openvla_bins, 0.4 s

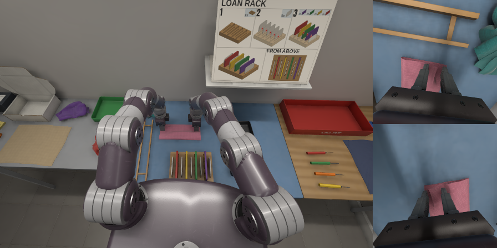R 61 18 1008, 5 55 83, -1 83 -55, 32. L -144 15 1009, -1 55 83, 1 -83 55, 31. Base. Head 5 57. Camera 1676, 0 -54 -84

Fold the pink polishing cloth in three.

128 129 130 128 128 128 87 129 129 130 128 128 128 85 128 128 128 128 128
